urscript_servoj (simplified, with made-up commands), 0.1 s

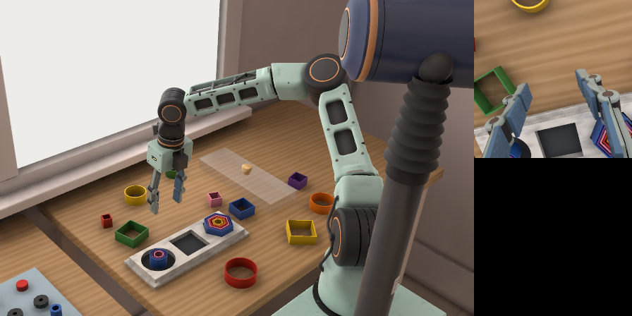R joints -138 -62 -111 94 -65 66 43, 590 8 74, 10 0 -100, 0 -100 0, 64. Torso joints 386. Base. Camera -376 784 970, 58 -62 -52, -70 -71 7
servoj([-2.4161, -1.0803, -1.9397, 1.6351, -1.1429, 1.1450, 0.7539])
rq_move(137)
set_torso([0.386])
set_base([0.000, 0.000, 0.0000])

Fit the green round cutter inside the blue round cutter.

servoj([-2.4068, -1.1210, -1.9523, 1.5146, -1.1595, 1.1479, 0.6430])
set_base([0.000, 0.000, -0.0001])
